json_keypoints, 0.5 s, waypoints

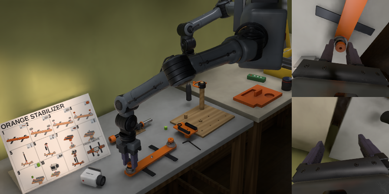R 395 -309 104, 0 0 -100, 0 100 0, 94. L 483 473 55, 0 0 -100, -94 34 0, 36. Base. Camera -32 1708 1049, 29 -84 -46, -95 -30 -6
{"right": {"points": [395.1, -309.0, 224.3, 395.1, -366.1, 104.3, 395.1, -252.1, 104.3]}, "left": {"points": [483.0, 472.7, 174.6, 456.9, 482.5, 54.6, 509.2, 463.4, 54.6]}, "base": [0.0, 0.0, 0.000]}

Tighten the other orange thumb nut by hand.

{"right": {"points": [395.3, -308.7, 223.6, 395.3, -365.8, 103.6, 395.3, -251.8, 103.5]}, "left": {"points": [483.2, 472.9, 174.6, 459.5, 461.2, 54.6, 506.6, 484.7, 54.6]}, "base": [0.0, 0.2, 0.000]}
